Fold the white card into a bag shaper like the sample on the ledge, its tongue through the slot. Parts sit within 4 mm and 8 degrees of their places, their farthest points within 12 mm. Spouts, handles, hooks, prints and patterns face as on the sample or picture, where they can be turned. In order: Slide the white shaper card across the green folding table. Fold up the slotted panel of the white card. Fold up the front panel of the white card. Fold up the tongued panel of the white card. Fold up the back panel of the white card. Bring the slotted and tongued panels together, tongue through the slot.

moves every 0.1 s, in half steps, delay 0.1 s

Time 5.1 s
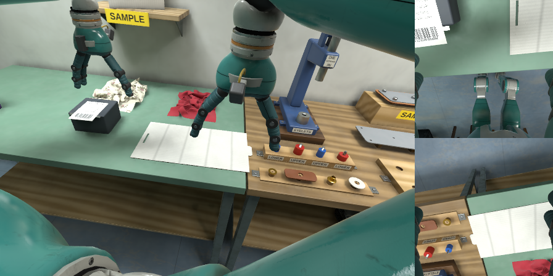C538 R518558326499600500403499526126t500425646i512574647m488574647e554508261 L435565382500600500597500474126t500575645i512426647m488426647e364518360

hold
B499498502
B496493509
B493486517
B489478525
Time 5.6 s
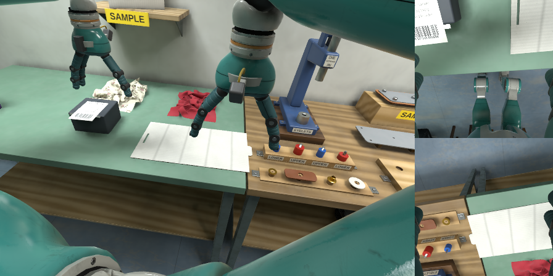C538 R517558326499600500403500524126t500425646i512574647m488574647e555508262 L434566381501600500597499476126t500575645i512426647m488426647e364518358

B487472531
B485468537
B484466540
B483465541
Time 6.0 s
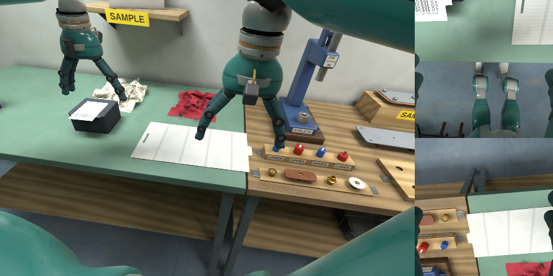C538 R521558326499600500401499515126t500425646i512574647m488574647e562508265 L432566372501600500599499485126t500575645i512426647m488426647e364518345

B484467539
B485469536
B488474531
B490479524
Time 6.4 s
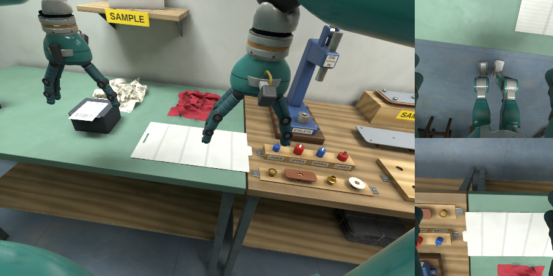C538 R524558326499600500400499503126t500425646i512574647m488574647e572508271 L430565362500600500600500497126t500575645i512426647m488426647e366518326

B493486517
B496493508
hold
hold
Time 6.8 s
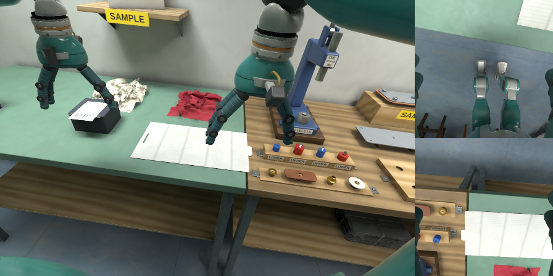C538 R525558326499600500400499499126t500425646i512574647m488574647e577508274 L430565358500600500600500501126t500575645i512426647m488426647e367518318

hold
hold
hold
hold
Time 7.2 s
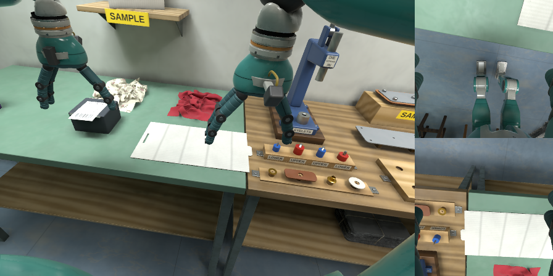C538 R525558326499600500400499499126t500425646i512574647m488574647e576508273 L430565358500600500600500501126t500575645i512426647m488426647e367518318

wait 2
R504498503
R510496506504500503500
R519494511505500504500
R529490517505498506500e518514486
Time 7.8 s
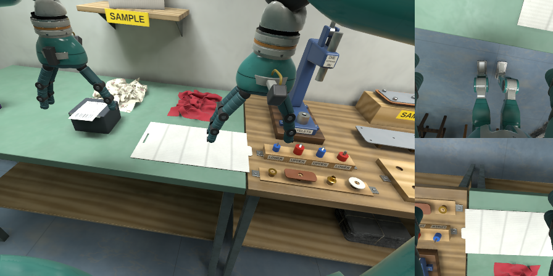C538 R526558327498600501400498499126t500425646i512574647m488574647e577509273 L430566358500600500600500501126t500575645i512426647m488426647e367518318

R538488521509498509500e522518482
R546488524510498511500e528528481
R552492527511496512500e532538484
R559494533512494514500e534546487
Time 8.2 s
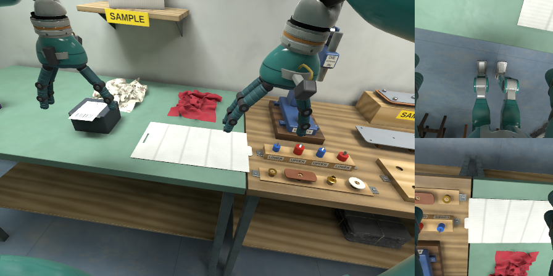C538 R534555332491599507400491497126t500425646i512574647m488574647e582513270 L430566358501600500600499501126t500575645i512426647m488426647e367518318

R565500534513492516500e535554489
R566508536514492515500e533560494
R562516538514488513500
R557526541512484514500
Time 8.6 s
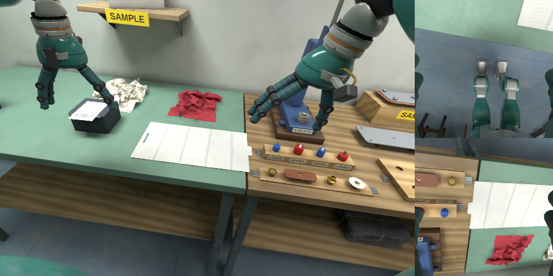C538 R547556339479596516403480490126t500425646i512574647m488574647e589525268 L430566358500600500600500501126t500575645i512426647m488426647e367519318

R548538545510482515500e521576523
R535548552510478515500e515580533
R518554558511474512500e505578545
R504562561510470511500e495580556
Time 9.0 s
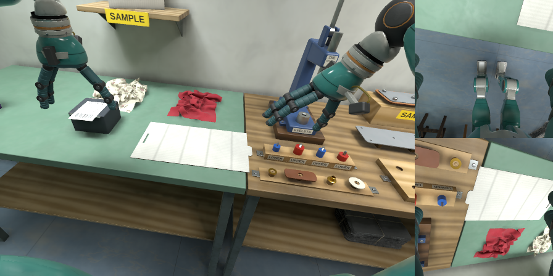C538 R556565350465592519408470473126t500425646i512574647m488574647e594541272 L430565358500600500600500501126t500575645i512426647m488426647e367518318

R483564563509466509500e484570566
R464564566510462506500e474560572
R446560566508460503500e463554577
R430552565509458500500e454540582
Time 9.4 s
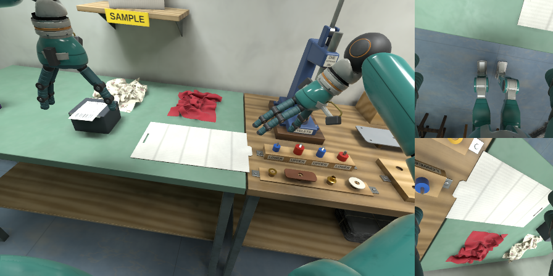C538 R551578363455588514421468448126t500425646i512574647m488574647e591556286 L430566358500600500600500501126t500575645i512426647m488426647e367518318

R418546560510456497500e447530581
R412536556511454495500e440518580
R409528551512454492500e437506575
R407522543512456487500e434500569
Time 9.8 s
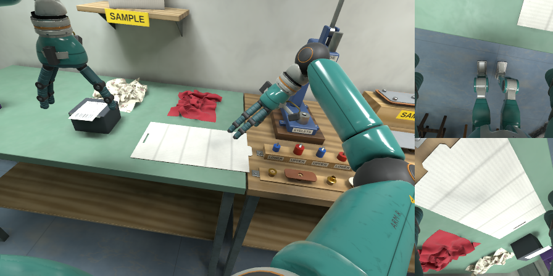C538 R533587376454589504443474422126t500425646i512574647m488574647e580563304 L430565358500600500600500501126t500575645i512426647m488426647e367518318

R409512537512458487500e433490563
R417506531512462487500e438484554
R425502525511464486500e441484543
R434500520509468487500e445482537
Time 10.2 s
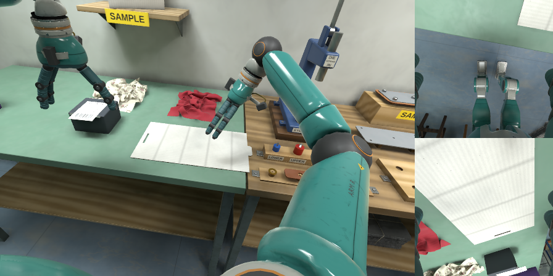C538 R514590383463593498468485407126t500425646i512574647m488574647e565561318 L430566358500600500600500501126t500575645i512426647m488426647e367518318

R444496517510474488500e453480531
R455496514508478489500e462482522
R466494508507484492500e471486517
R476496506504488494500e481490507
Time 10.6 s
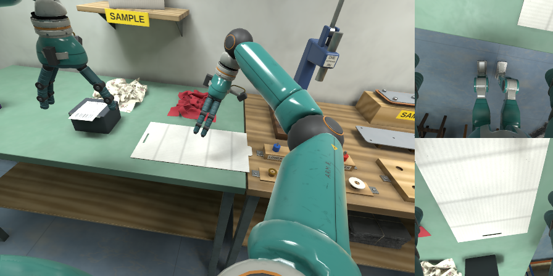C538 R503589387472596498485493401126t500425646i512574647m488574647e555557325 L430566358500600500600500501126t500575645i512426647m488426647e367518318

R487498502
hold
hold
hold
R497518508t500504500i500496500m500496500 L503504492504500494500t500495500i500505500m500505500
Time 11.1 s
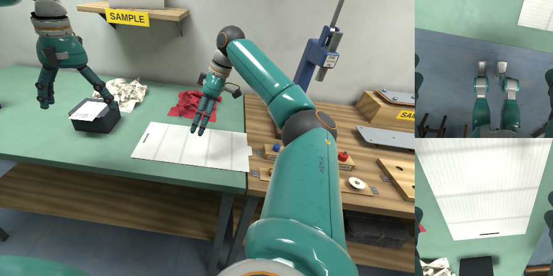C538 R501589387474596498489494401126t500425646i512574647m488574647e552556327 L430565358500600500600500501126t500575645i512426647m488426647e367518318

R494536514502500499500t500506503i500495502m500495502 L505510484508500485500t500488500i500512500m500512500
R491544518t500502500i500498500m500498500 L507516478510500479500t500488500i500512500m500512500
R490544516t500506501i500496501m500496501 L508520476511498478500t500490500i500511500m500511500
R493544517t500515503i500489503m500489503 L508526476510498479500t500493500i500511500m500511500
